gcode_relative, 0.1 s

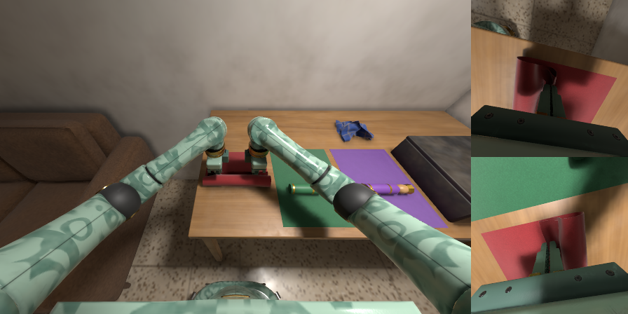R 520 -78 17, -1 0 -100, -100 0 1, 4. L 521 69 19, 0 1 -100, 100 -1 0, 2. Base. Head 0 50. Camera 168 0 528, 64 0 -77, 0 -100 0

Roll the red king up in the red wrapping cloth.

T1 G91 G1 X2.5 Y-0.2 Z0.3 A0.0 B0.0 C0.0 S12.2
T2 G91 G1 X2.5 Y0.0 Z0.2 A0.0 B0.0 C0.0 S12.0
